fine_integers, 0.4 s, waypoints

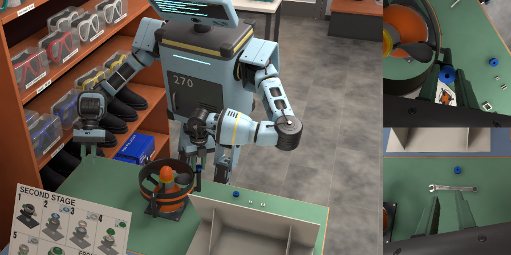R 562 -187 201, 53 27 -81, 44 -90 0, 24. L 356 175 177, 1 0 -100, -74 67 -1, 25. Base. Camera 1529 845 1259, -71 -43 -56, -51 86 -1
56223,-18744,20096,-27791,-6491,-9098,2429,35634,17494,17664,-12639,28677,-88,2452,0,0,0

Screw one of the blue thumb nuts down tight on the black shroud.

56229,-18746,20096,-27789,-6490,-9098,2429,35629,17493,17364,-11175,29236,-104,0,-18,13,0
